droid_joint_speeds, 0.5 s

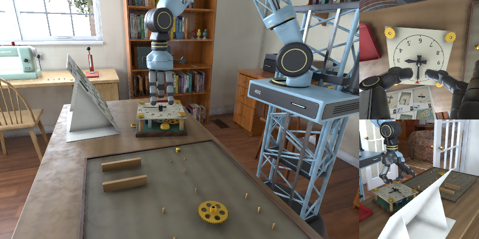R joints 51 27 41 117 -25 46 -66, 581 -163 136, 0 1 -100, 33 94 1, 25, tips 0 -25 158, 30 124 157, 0 23 160, -30 124 157. Torso joints 475. Base. Camera 912 663 396, -42 -83 -38, -89 45 2

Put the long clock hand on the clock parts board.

[0.00, 0.00, 0.00, 0.00, 0.00, -0.01, 0.00, 0.84, 0.000, 0.000, 0.000, 0.000, 0.000, 0.000, 0.000, 0.000, 0.000, 0.000, 0.000, 0.000, 0.000, 0.000, 0.000, 0.000]
